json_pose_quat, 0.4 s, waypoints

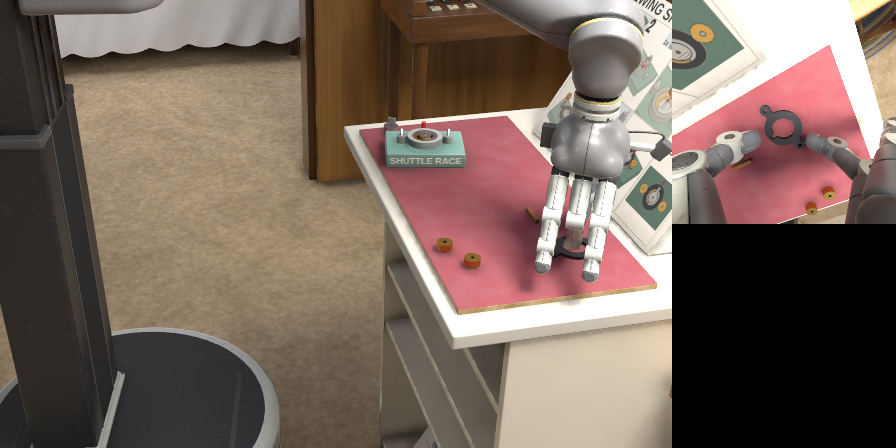R 746 -305 42, 0 0 -100, -36 -93 0, 55, tips 0 -40 163, 30 124 157, 0 38 166, -30 123 159. Base. Camera 386 -1414 717, 2 86 -51, 100 -2 -1
{"arm": {"position": [0.746, -0.305, 0.042], "rotation": [0.002, -0.983, 0.183, 0.001], "gripper": 0.055, "thumb": [0.000, -0.040, 0.163], "index": [0.030, 0.124, 0.157], "middle": [0.000, 0.038, 0.166], "ring": [-0.030, 0.123, 0.159]}, "base": [0.000, 0.000, 0.000]}

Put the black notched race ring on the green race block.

{"arm": {"position": [0.747, -0.304, 0.017], "rotation": [0.003, -0.983, 0.184, 0.000], "thumb": [0.000, -0.040, 0.162], "index": [0.030, 0.124, 0.158], "ring": [-0.030, 0.126, 0.156]}}
